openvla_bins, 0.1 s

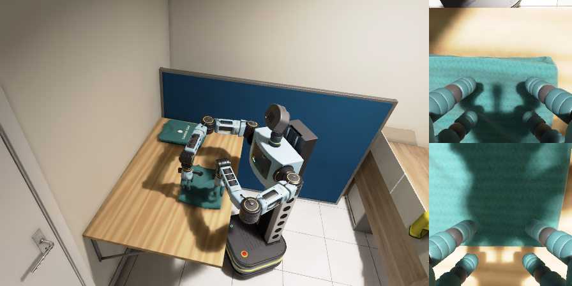R -161 242 1543, -6 74 67, -19 65 -73, 44, tips 18 -29 131, 19 30 131, -19 29 131, -19 -30 131. L 28 277 1525, -6 74 67, -19 65 -73, 43, tips 19 30 132, 19 -30 131, -19 -30 131, -19 30 131. Base. Camera 1259, 8 -78 -62

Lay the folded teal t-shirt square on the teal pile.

128 129 128 128 128 128 100 128 128 128 128 128 128 128 128 128 128 128 128 128 128 127 128 128 128 99 128 128 128 128 128 128 128 128 128 128 128 128 128 128 128
